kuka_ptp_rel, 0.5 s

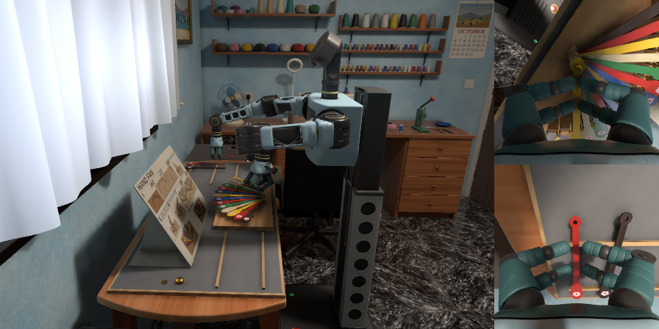R joints 82 54 -102 50 99 -72 -94, 542 -488 44, 0 1 -100, 0 100 1, 13, tips 19 -15 109, 19 15 109, -19 15 109, -19 -15 109. L joints 87 13 -106 117 75 -84 -34, 317 0 72, 10 9 -99, 76 64 14, 1, tips 19 9 108, 19 -8 108, -19 -9 108, -19 10 108. Torso joints 684. Base. Camera 320 1376 662, 3 -95 -32, -100 -3 1

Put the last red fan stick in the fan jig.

L: PTP_REL {A1 -0.33, A2 -0.07, A3 -0.33, A4 -0.26, A5 -0.44, A6 0.25, A7 -0.03}
L: GRIP(0.6)
